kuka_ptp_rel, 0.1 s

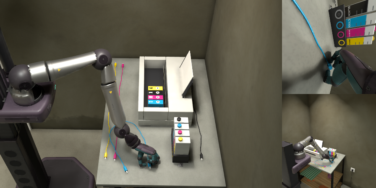R joints -22 92 -39 87 12 -28 -1, 608 -164 0, 11 -61 -79, 99 17 0, 14, tips 17 27 106, 17 67 107, 6 44 74, -10 40 66, -22 39 59. Torso joints 842. Base. Camera 556 -1031 1448, 1 69 -73, 100 -1 0

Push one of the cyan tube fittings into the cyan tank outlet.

GRIP(8.2)
